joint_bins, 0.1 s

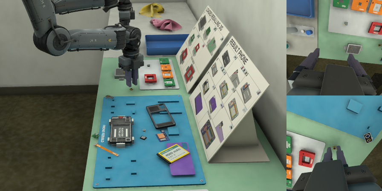R joints 6 -5 -44 76 -2 -83 105, 352 50 32, 0 0 -100, -86 -51 0, 18. L joints -15 -3 14 117 11 -101 -28, 329 335 146, 2 -2 -100, -4 -100 2, 94. Torso joints 609. Base. Camera 358 -1350 706, 3 88 -47, 100 -3 -1

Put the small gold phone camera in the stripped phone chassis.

129 128 128 127 126 129 130 50 128 128 128 128 128 128 128 255 128 128 128 128
